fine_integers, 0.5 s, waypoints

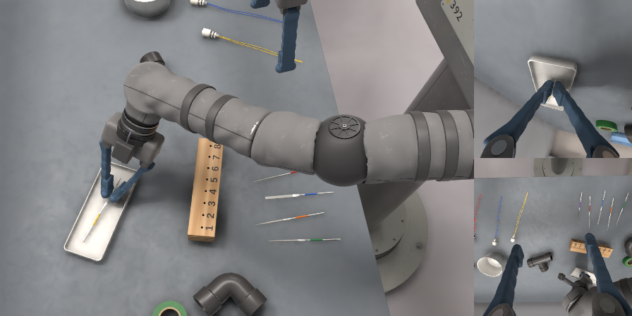R 400 -115 253, 0 0 -100, -2 100 0, 124. L 734 11 24, 46 31 -83, -75 64 -17, 1. Camera 647 392 962, -16 -38 -91, -96 27 6
39967,-11477,25273,-346,31412,6,12400,73405,1095,2370,-11261,22961,1124,87

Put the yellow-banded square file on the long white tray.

39967,-11479,25271,-344,31413,6,12400,73406,1098,2383,-11270,23052,1079,1300
